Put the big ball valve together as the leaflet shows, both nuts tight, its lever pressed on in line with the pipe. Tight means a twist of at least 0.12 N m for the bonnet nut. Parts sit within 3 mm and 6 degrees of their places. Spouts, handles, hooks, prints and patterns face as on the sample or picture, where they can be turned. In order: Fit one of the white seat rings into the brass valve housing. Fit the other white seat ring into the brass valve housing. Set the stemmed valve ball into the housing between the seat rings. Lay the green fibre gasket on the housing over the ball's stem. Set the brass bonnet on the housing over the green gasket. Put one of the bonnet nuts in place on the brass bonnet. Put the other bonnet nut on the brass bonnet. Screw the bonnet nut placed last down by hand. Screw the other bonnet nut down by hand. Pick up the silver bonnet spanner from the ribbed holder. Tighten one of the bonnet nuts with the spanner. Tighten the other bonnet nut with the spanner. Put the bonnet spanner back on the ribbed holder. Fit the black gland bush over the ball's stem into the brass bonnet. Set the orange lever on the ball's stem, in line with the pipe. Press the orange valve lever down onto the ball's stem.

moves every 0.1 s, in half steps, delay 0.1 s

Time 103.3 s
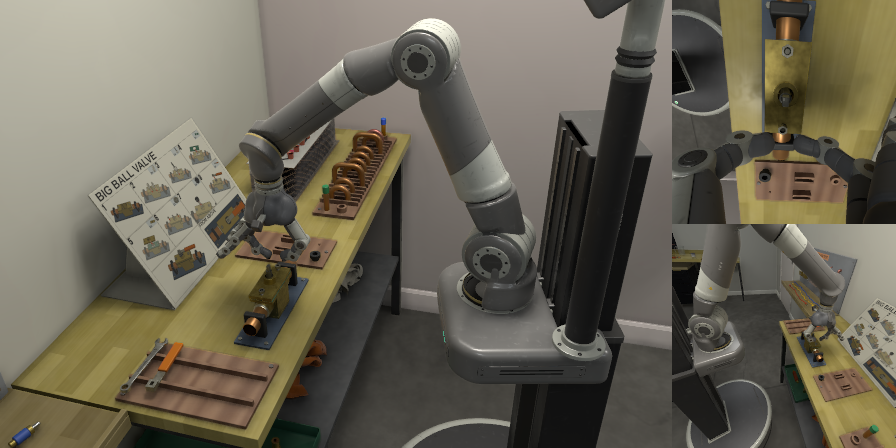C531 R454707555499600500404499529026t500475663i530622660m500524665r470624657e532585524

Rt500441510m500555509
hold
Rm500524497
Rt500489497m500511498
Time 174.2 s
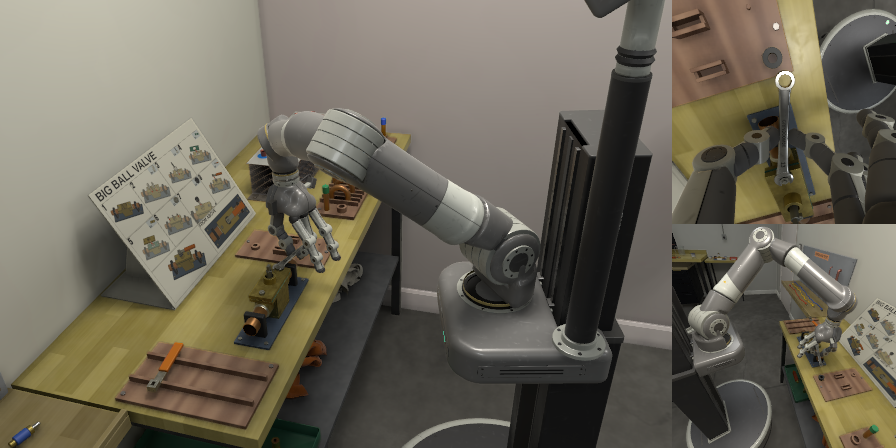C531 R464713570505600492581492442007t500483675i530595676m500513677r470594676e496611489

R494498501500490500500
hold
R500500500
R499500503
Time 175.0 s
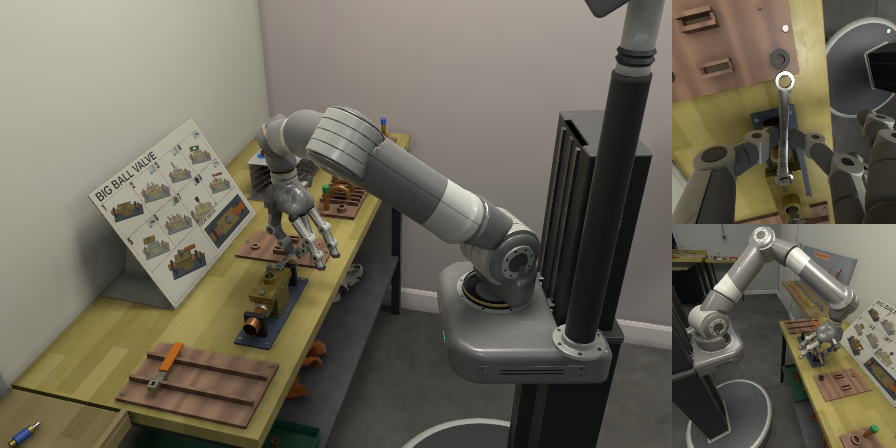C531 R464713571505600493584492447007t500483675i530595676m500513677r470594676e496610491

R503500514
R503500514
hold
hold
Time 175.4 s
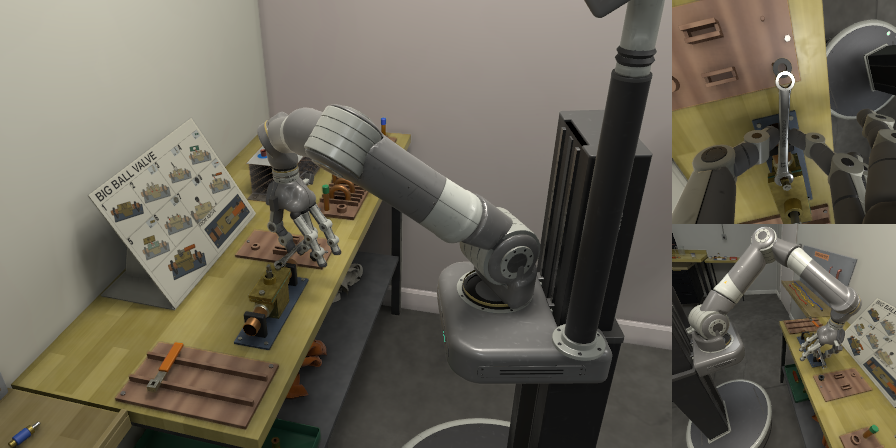C531 R464713574505600493584492447007t500483675i530595676m500513677r470594676e495611493

hold
R500488500
R500474500500496500500
R491464492500480500500
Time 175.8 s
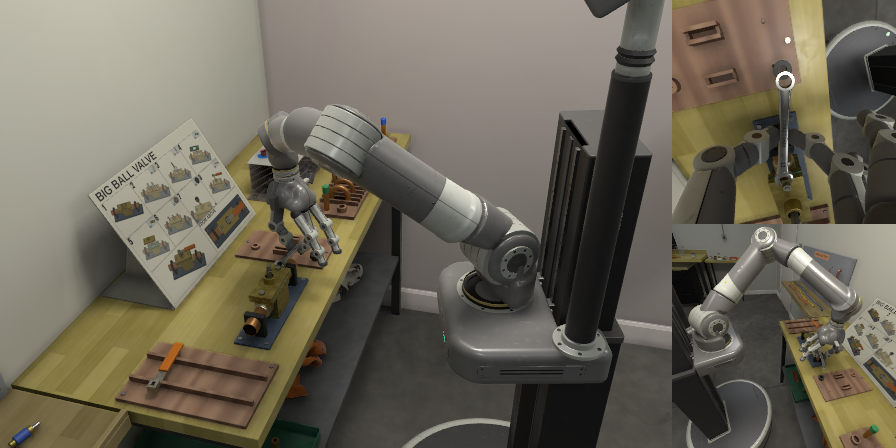C531 R464712575505600493584492447007t500483675i530595676m500513677r470594676e495610493

R479464484500462500500
R468476477500444500500
R461488472500432500500
R458492471500426500500
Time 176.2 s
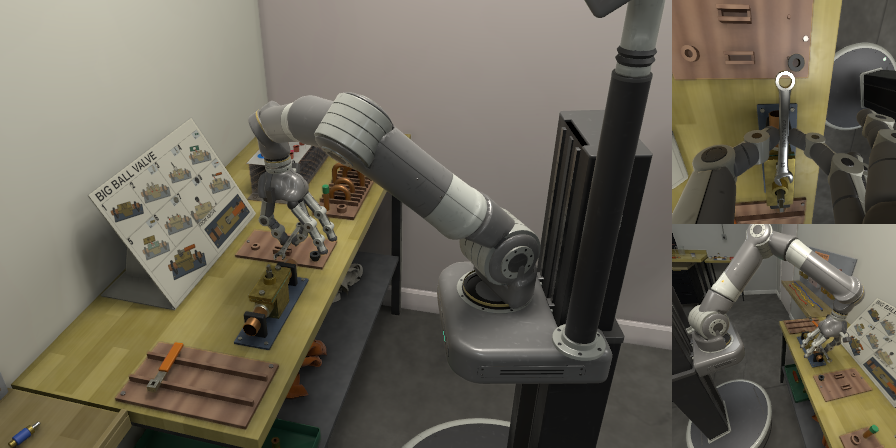C531 R460705572507600494596492472007t500483675i530595676m500513677r470594676e500605493

R460494470500426500500
R460496470500428500500
R460496470500428500500
R461496469500426500500
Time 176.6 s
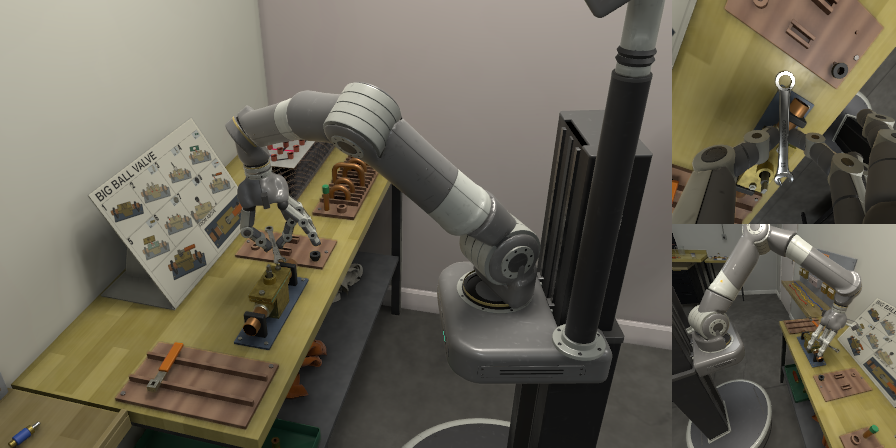C531 R451704565509600499596491528007t500483675i530595676m500513677r470594676e504602494

R462496471498426501500
R462496471498428501500
R461496472500428500500
R461500469500426500500
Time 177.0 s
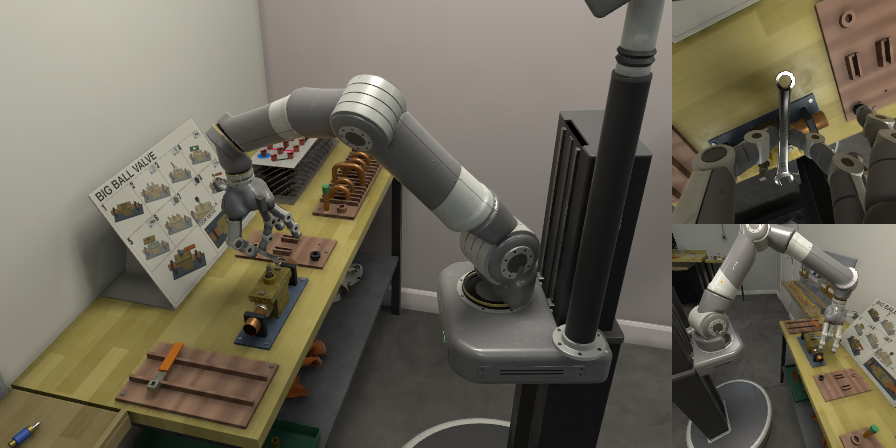C531 R442703559508600504565492576007t500483675i530595676m500513677r470594676e506600495

R462504471500428500500
R463518473500432500500
R467532475500440500500
R480534486499464503500
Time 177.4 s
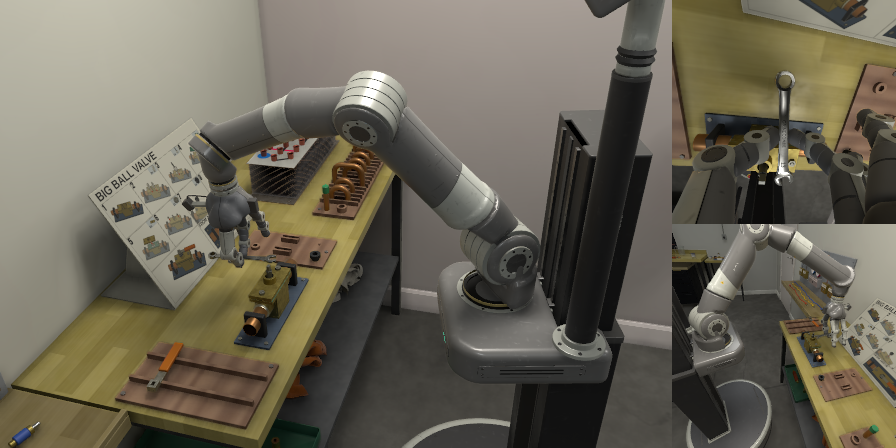C531 R434705552506600508514491599007t500483675i530595676m500513677r470594676e506599497

R495526496499488503500
R502514499
hold
hold
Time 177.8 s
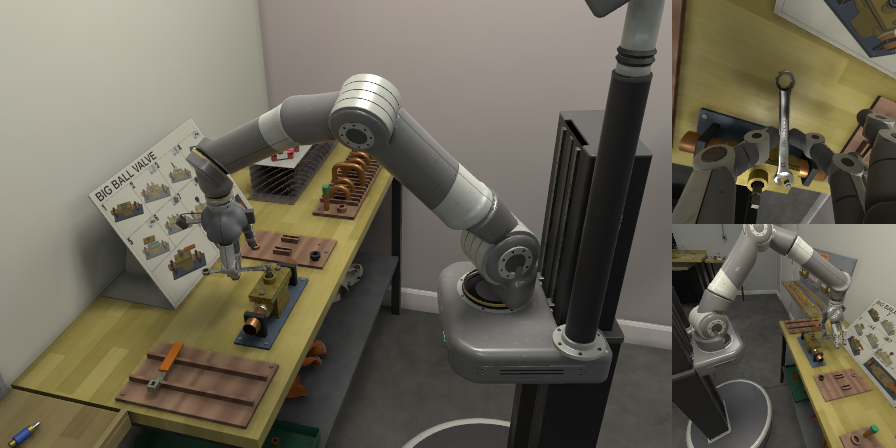C531 R431711551503600509498491600007t500483675i530595676m500513677r470594676e505600497

R501500502
hold
hold
R501504509499506498500
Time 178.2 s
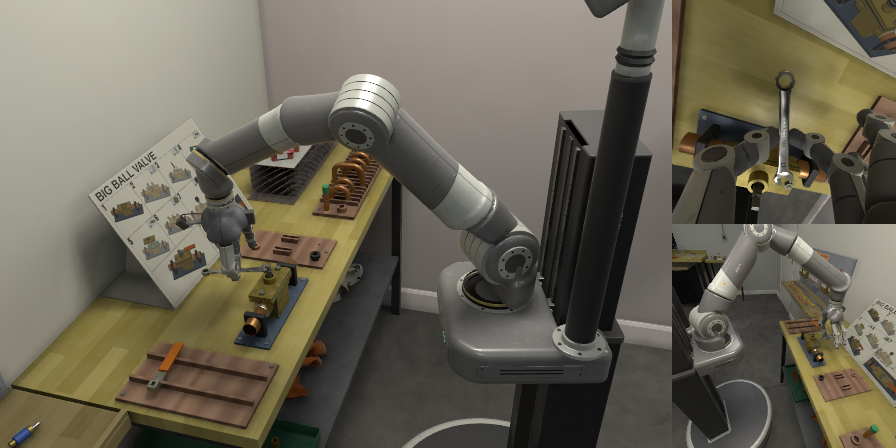C531 R431711551503600509498492600007t500483675i530595676m500513677r470594676e505600497

R502510515499512498500
R505512513499510498500
R508508507e496506493
R511502503e502500492
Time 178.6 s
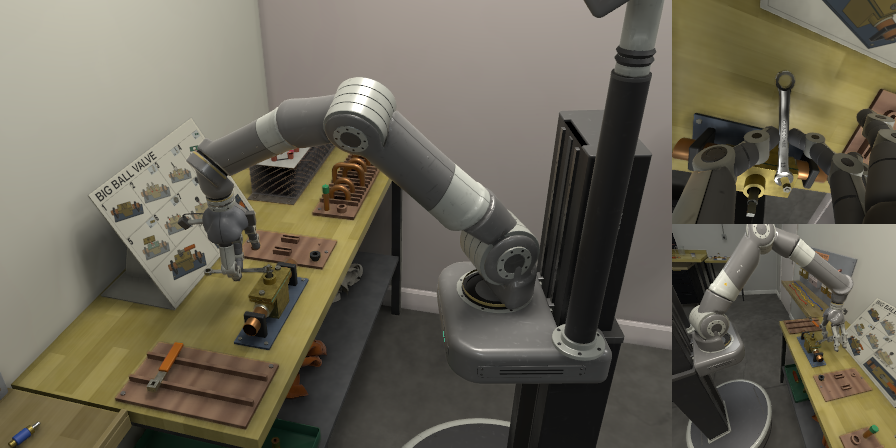C531 R432713553505600508504492600007t500483675i530595676m500513677r470594676e503602498

R513500502e508494498
R515498505e510492501
R514500504e507492500
R508500502e504494500
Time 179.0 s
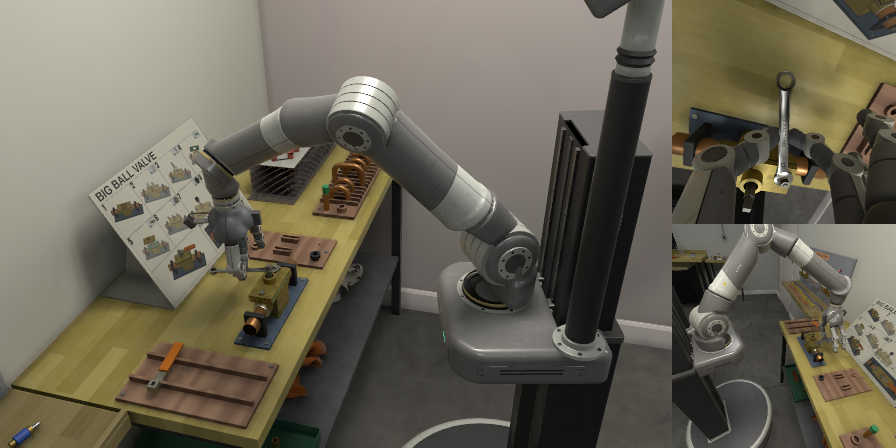C531 R435713554505600508504492600007t500483675i530595676m500513677r470594676e504601497

R503500501
hold
hold
R505500501
R509500504502502499500
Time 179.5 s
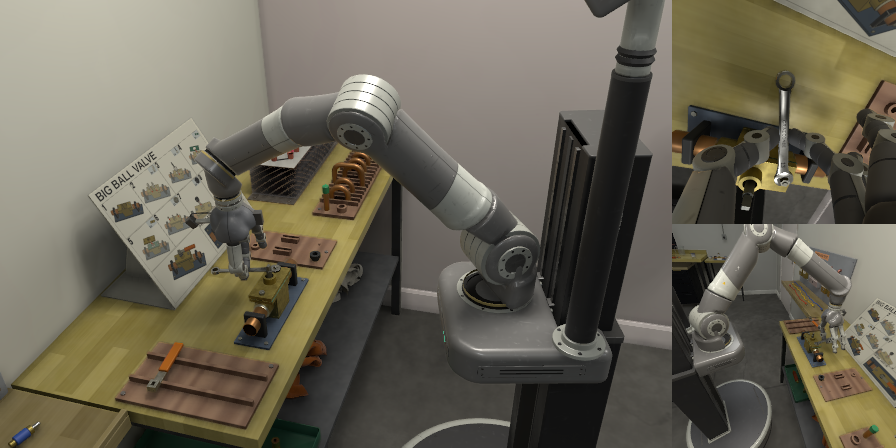C531 R435713554505600508504492600007t500483675i530595676m500513677r470594676e504601497

R507498508500508500500
R501500509500516500500
R502500515500522500500
R501500518500528500500
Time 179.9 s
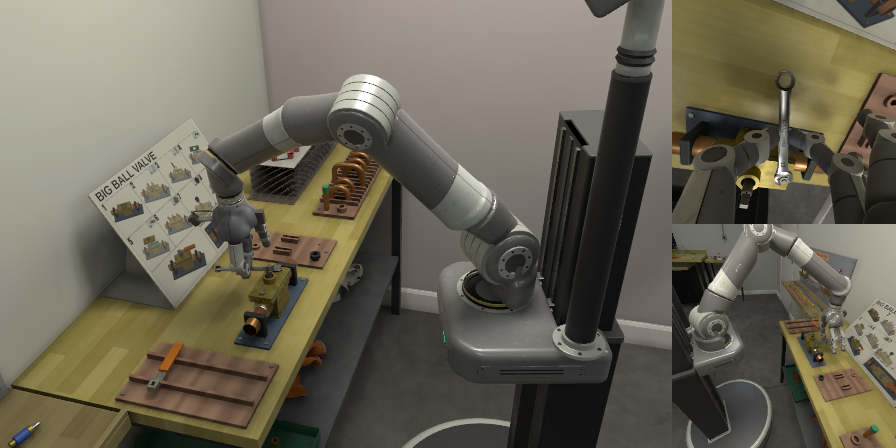C531 R437713555506600508511492599007t500483675i530595676m500513677r470594676e504601497

R503500521500530500500
R505500520500530500500
R505500520500530500500
R506498519500530500500
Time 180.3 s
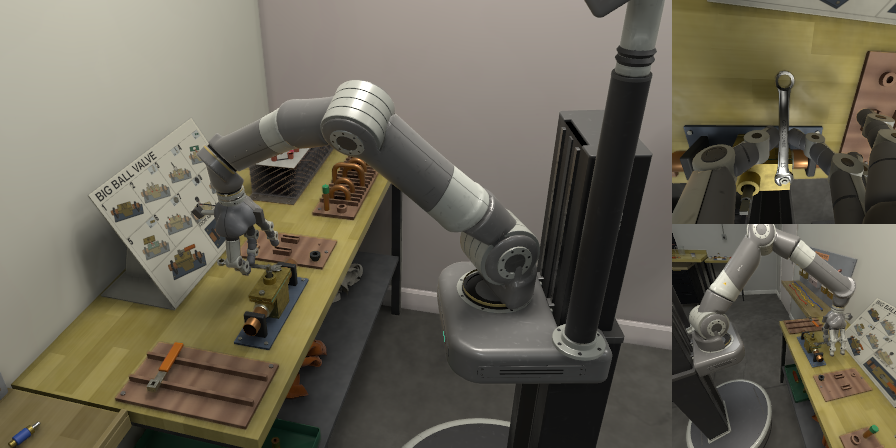C531 R437713559507600506532492594007t500483675i530595676m500513677r470594676e501603498

R507498521500530500500
R509500520502532499500
R511500519502530499500
R510500517500530500500
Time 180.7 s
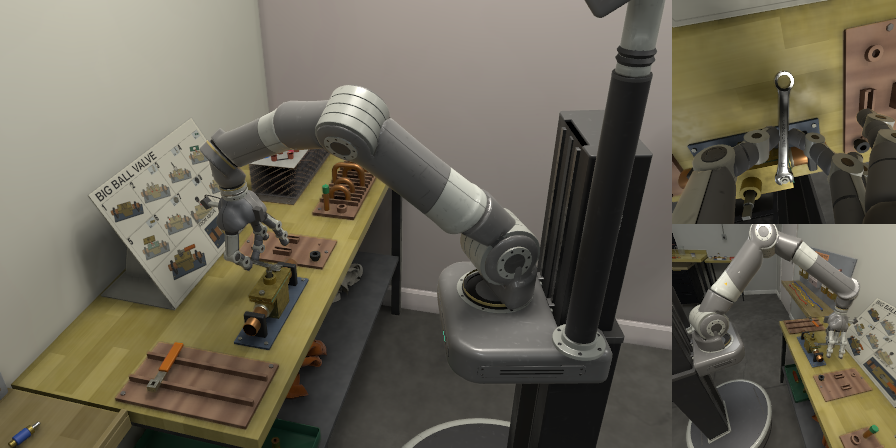C531 R439713563509600504554492584007t500483675i530595676m500513677r470594676e499605498

R513500518500530500500
R513500518500528500500
R509500511500518500500
hold
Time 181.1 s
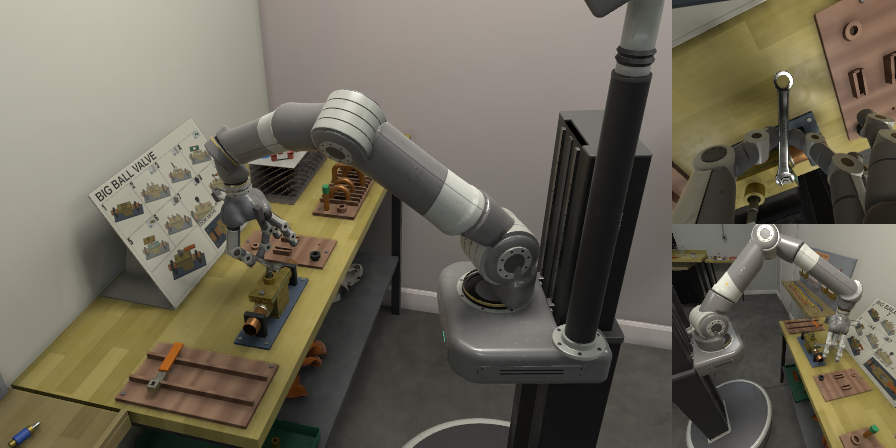C531 R441713566509600502571492569007t500483675i530595676m500513677r470594676e498607499

hold
hold
R509498508500514500500
R515498514500528500500
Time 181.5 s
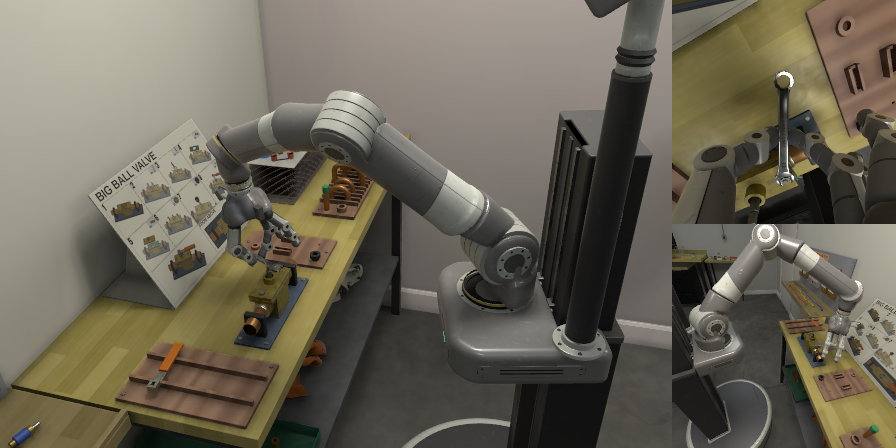C531 R441713567509600502573492567007t500483675i530595676m500513677r470594676e497607499

R519500517502532499500
R520500514502532499500
R512500509500520500500
R507500505
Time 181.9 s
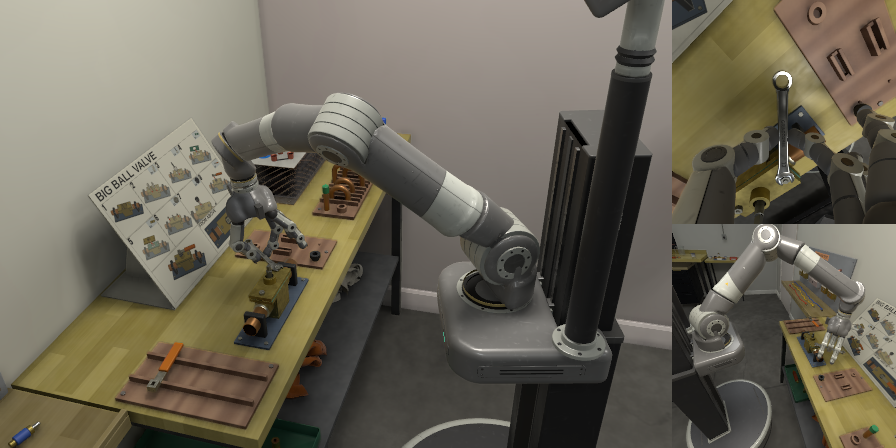C531 R444713569510600500587491549007t500483675i530595676m500513677r470594676e496608499

hold
hold
R510500506502512499500
R517500509502524499500
